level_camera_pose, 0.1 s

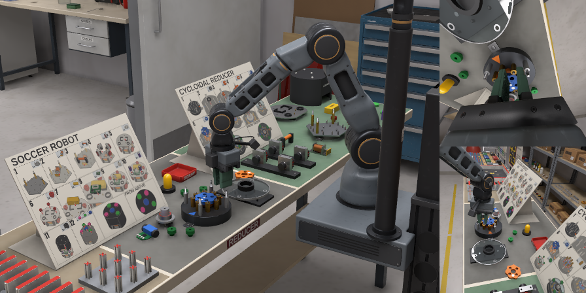R -3 800 1734, 1 100 0, 59 -1 -81, 17. Base. Camera 899, -1 37 93, 100 2 0
R499700683501600500559499419017 B500500500

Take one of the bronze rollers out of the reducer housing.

R499705684501600500557499418017
